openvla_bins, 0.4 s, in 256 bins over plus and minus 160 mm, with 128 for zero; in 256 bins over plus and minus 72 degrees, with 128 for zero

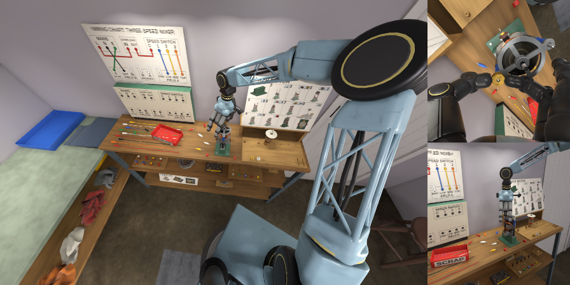R 66 -118 847, 0 59 81, -71 57 -41, 19, tips 0 -23 157, 30 101 173, 0 19 159, -30 102 173. Camera 805, 0 -58 -81

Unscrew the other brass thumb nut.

128 128 128 128 128 127 29 128 128 128 128 135 124 128 129 129 128 135 123
